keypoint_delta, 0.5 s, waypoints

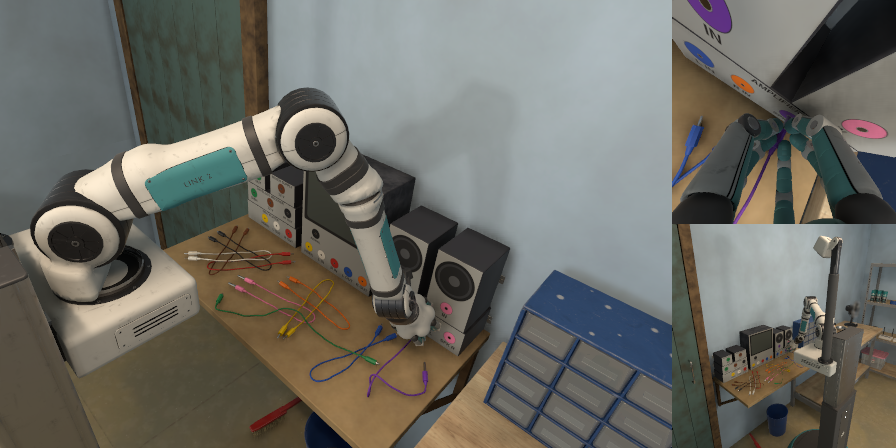R 267 791 767, 44 76 48, 55 20 -81, 16, tips 0 -16 147, 15 -5 147, 9 12 147, -10 14 147, -16 -6 147. Base. Camera 853, 4 55 83, 100 -7 0

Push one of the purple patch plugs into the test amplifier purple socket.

R505499506502501497497500504t500501500i501499500m500500500r499477489l511519490 B500500500
